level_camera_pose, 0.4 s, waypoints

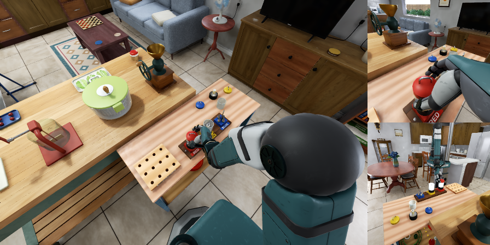R 43 672 354, -56 79 27, 42 -1 91, 62, tips 15 8 124, 24 85 125, 6 85 125. Base. Head 50 57. Camera 805, 0 84 54, 100 0 0
R511668339444579527542499591062t500500500i500500500m500500500 B500500500 E500500

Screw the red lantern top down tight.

R510668339469595507512497599061t500501500
